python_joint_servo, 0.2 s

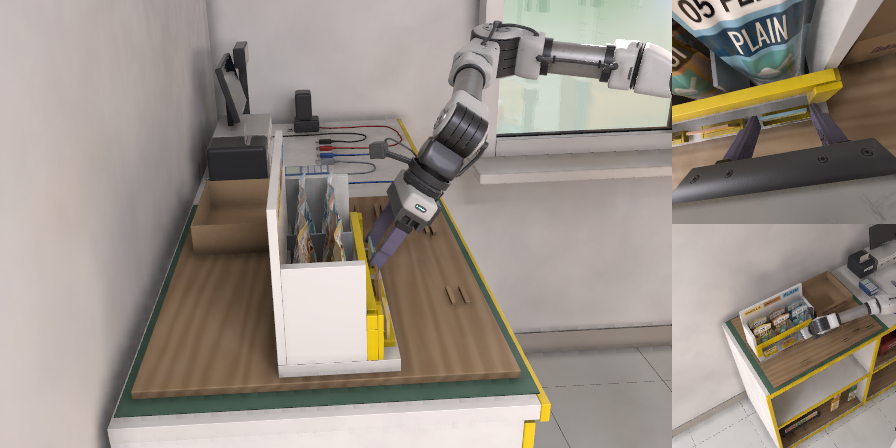R joints 5 96 -98 103 -120 74 82, 710 405 58, 52 21 -83, 38 -92 1, 69. Torso joints 626. Base. Camera 420 1350 527, 32 -86 -40, -94 -34 -3
arm.servo_j([0.093, 1.679, -1.713, 1.793, -2.095, 1.290, 1.426])
arm.gripper.move(0.069)
torso.move(0.626)
base.move(0.000, 0.000, 0.000)

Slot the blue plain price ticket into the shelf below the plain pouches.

arm.servo_j([0.107, 1.707, -1.681, 1.839, -2.067, 1.324, 1.441])
arm.gripper.move(0.072)
